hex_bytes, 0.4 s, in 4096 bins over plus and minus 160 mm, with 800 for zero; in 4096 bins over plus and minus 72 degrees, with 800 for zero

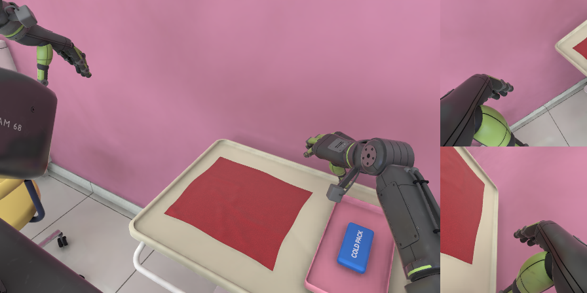R 263 480 581, 24 87 44, -61 -22 76, 96, tips 15 -12 123, 21 106 124, 4 106 125, -13 107 122, -28 104 102. L -356 302 675, 0 100 0, -52 0 -85, 96, tips 15 12 123, 21 -106 124, 4 -106 125, -13 -107 122, -28 -104 102. Base. Camera 1381, 1 58 81, 100 -1 0

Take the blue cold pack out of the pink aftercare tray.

9B64587718B595F70A0008008008008008008008008008008008008008008008008048007FE800800800000800800800800800800800800800800800800800800800800800800
